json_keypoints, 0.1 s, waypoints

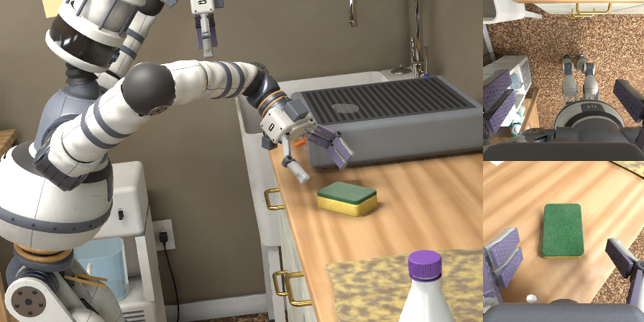R 529 -314 67, 49 -56 -67, -75 -66 0, 106. L 336 122 225, 0 0 -100, 0 -100 0, 120. Camera 346 -1713 574, 2 95 -32, 99 -6 -10
{"right": {"points": [470.3, -246.9, 147.2, 576.2, -272.3, 66.6, 481.6, -355.3, 66.7]}, "left": {"points": [336.1, 121.9, 345.3, 336.4, 51.8, 225.4, 336.0, 191.8, 225.2]}}

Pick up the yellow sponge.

{"right": {"points": [482.0, -259.6, 129.1, 584.8, -287.4, 48.7, 497.3, -365.0, 48.6]}, "left": {"points": [336.0, 121.5, 345.1, 336.2, 51.4, 225.2, 335.9, 191.4, 225.0]}}
